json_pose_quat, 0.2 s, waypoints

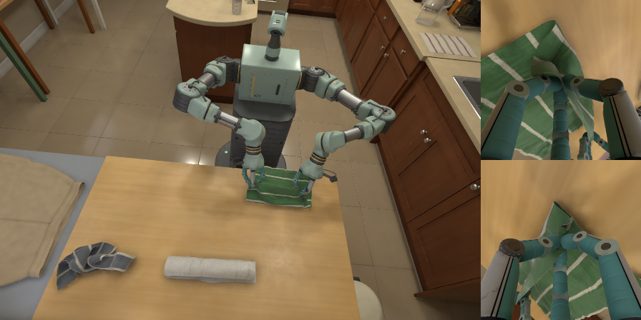R 567 -30 912, 48 11 -87, -88 6 -48, 2, tips 0 -9 143, 8 4 142, -9 4 143. L 575 173 908, 48 -22 -85, 88 12 47, 0, tips 0 10 144, 4 -3 142, -6 -4 143. Base. Camera 1111 -108 1848, -58 1 -82, -8 99 7
{"right": {"position": [0.567, -0.030, 0.912], "rotation": [0.220, -0.673, 0.694, -0.131], "gripper": 0.002, "thumb": [0.000, -0.009, 0.143], "index": [0.008, 0.004, 0.142], "middle": [-0.009, 0.004, 0.143]}, "left": {"position": [0.575, 0.173, 0.908], "rotation": [0.261, 0.656, 0.703, 0.088], "gripper": 0.000, "thumb": [0.000, 0.010, 0.144], "index": [0.004, -0.003, 0.142], "middle": [-0.006, -0.004, 0.143]}, "base": [0.000, 0.000, 0.000]}

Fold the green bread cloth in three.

{"right": {"position": [0.555, -0.030, 0.898], "rotation": [0.225, -0.673, 0.690, -0.145], "gripper": 0.012, "thumb": [0.000, 0.009, 0.132], "index": [-0.014, -0.008, 0.126], "middle": [0.015, -0.009, 0.125]}, "left": {"position": [0.565, 0.173, 0.895], "rotation": [0.260, 0.655, 0.701, 0.110], "gripper": 0.016, "thumb": [0.000, -0.008, 0.133], "index": [-0.017, 0.010, 0.125], "middle": [0.017, 0.010, 0.124]}}
